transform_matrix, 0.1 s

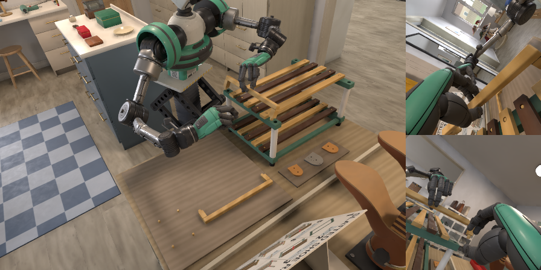R 491 -370 283, 40 76 -51, 31 42 85, 26, tips 15 26 125, 23 67 125, 7 67 126, -10 41 65, -22 39 59. L 465 -199 302, 18 -52 -84, 38 82 -43, 13, tips 15 -32 124, 25 -59 126, 7 -60 125, -10 -43 56, -22 -42 51. Base. Camera 879 -975 839, -49 58 -65, 81 57 -11
right matrix: -0.862 0.310 0.401 0.491 0.502 0.416 0.758 -0.370 0.068 0.855 -0.515 0.283; gripper: 0.026; thumb: 0.015 0.026 0.125; index: 0.023 0.067 0.125; middle: 0.007 0.067 0.126; ring: -0.010 0.041 0.065; little: -0.022 0.039 0.059
left matrix: -0.906 0.384 0.179 0.465 0.244 0.819 -0.520 -0.199 -0.346 -0.428 -0.835 0.302; gripper: 0.013; thumb: 0.015 -0.032 0.124; index: 0.025 -0.059 0.126; middle: 0.007 -0.060 0.125; ring: -0.010 -0.043 0.056; little: -0.022 -0.042 0.051
base: 0.000 0.000 0.000

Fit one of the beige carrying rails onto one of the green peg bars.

right matrix: -0.757 0.473 0.451 0.497 0.639 0.391 0.663 -0.389 0.137 0.790 -0.598 0.257; ring: -0.010 0.040 0.066; little: -0.021 0.039 0.059
left matrix: -0.899 0.392 0.195 0.484 0.264 0.841 -0.472 -0.150 -0.349 -0.373 -0.860 0.305; gripper: 0.000; thumb: 0.018 -0.054 0.116; index: 0.022 -0.047 0.122; middle: 0.006 -0.051 0.122; little: -0.022 -0.041 0.051
